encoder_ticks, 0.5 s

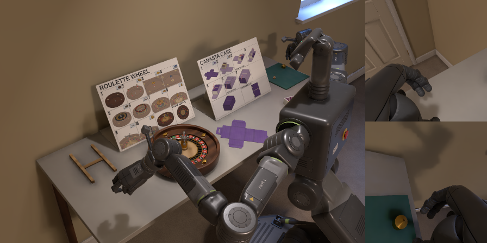R joints 97 79 -101 41 -93 47 -161, 433 -813 839, 0 0 -100, 62 -78 0, 41, tips 15 19 124, 23 75 125, 6 74 125, -10 40 67, -21 39 60. L joints 137 100 -120 116 -128 78 -85, 438 540 928, 37 -14 -92, -36 -93 0, 44, tips 15 -17 124, 24 -76 125, 6 -76 125, -10 -40 66, -21 -38 59. Torso joints 203. Base. Camera -211 1104 1824, 48 -64 -60, -80 -60 1
3154,2944,901,2520,992,2581,213,41,15,19,124,23,75,125,6,74,125,-10,40,67,-21,39,60,3609,3181,680,3368,587,2932,1085,44,15,-17,124,24,-76,125,6,-76,125,-10,-40,66,-21,-38,59,203,0,0,2048

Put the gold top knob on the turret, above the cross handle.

3129,2924,890,2537,980,2559,266,41,15,19,125,23,75,125,6,73,125,-10,40,66,-21,39,60,3609,3181,680,3368,587,2932,1085,44,16,-17,124,24,-77,125,6,-77,125,-10,-40,65,-21,-39,59,203,0,0,2048
